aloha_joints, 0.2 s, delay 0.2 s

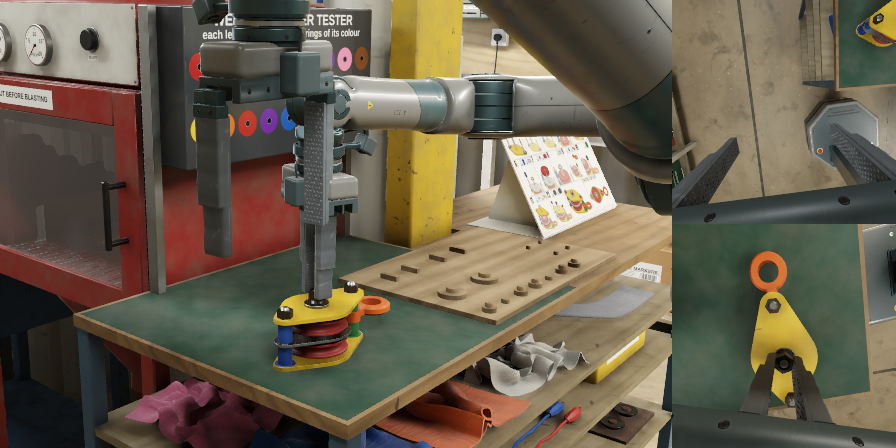R joints 85 3 -84 84 -96 95 13, 592 101 100, 0 0 -100, -92 38 0, 23. L joints -10 116 23 126 118 -85 42, 409 419 282, 0 0 -100, 0 -100 0, 128. Torso joints 734. Base. Camera -68 985 474, 56 -79 -25, -81 -58 2
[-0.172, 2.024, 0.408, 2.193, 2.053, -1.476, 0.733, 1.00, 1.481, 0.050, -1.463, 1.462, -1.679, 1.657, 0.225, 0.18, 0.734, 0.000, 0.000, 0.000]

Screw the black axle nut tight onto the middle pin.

[-0.171, 2.024, 0.408, 2.195, 2.053, -1.476, 0.734, 1.00, 1.452, 0.050, -1.423, 1.465, -1.708, 1.690, 1.259, 0.11, 0.734, 0.000, 0.000, 0.000]
